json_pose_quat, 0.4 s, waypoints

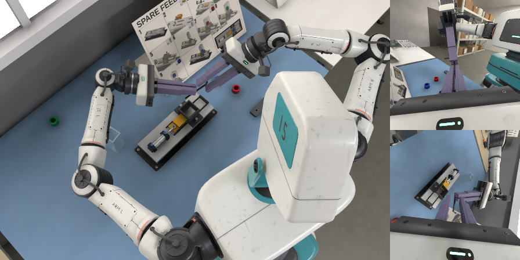R 431 -77 218, 18 69 -70, 50 55 67, 28. L 445 -41 199, -52 -84 -18, -84 47 25, 5. Base. Camera 0 277 1197, 30 -24 -92, -53 -85 4
{"right": {"position": [0.431, -0.077, 0.218], "rotation": [0.018, -0.276, -0.879, -0.389], "gripper": 0.028}, "left": {"position": [0.445, -0.041, 0.199], "rotation": [0.597, 0.456, -0.616, 0.237], "gripper": 0.005}, "base": [0.000, 0.000, 0.000]}

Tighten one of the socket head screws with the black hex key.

{"right": {"position": [0.432, -0.075, 0.217], "rotation": [0.016, -0.277, -0.878, -0.390]}, "left": {"gripper": 0.000}}
